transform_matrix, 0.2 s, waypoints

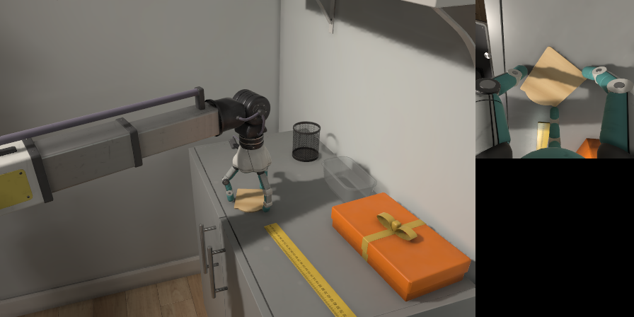R 273 -728 814, 0 -1 -100, -27 -96 1, 98, tips 0 -57 147, 48 29 146, -52 29 147. Camera -597 -445 1430, 84 -24 -48, -29 -96 -3
matrix: 0.964 -0.266 0.001 0.273 -0.266 -0.964 -0.008 -0.728 0.004 0.008 -1.000 0.814; gripper: 0.098; thumb: 0.000 -0.057 0.147; index: 0.048 0.029 0.146; middle: -0.052 0.029 0.147

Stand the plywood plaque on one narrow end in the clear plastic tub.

matrix: 0.924 -0.381 0.010 0.260 -0.381 -0.925 -0.003 -0.719 0.010 -0.001 -1.000 0.814; gripper: 0.095; index: 0.047 0.029 0.147; middle: -0.048 0.025 0.148
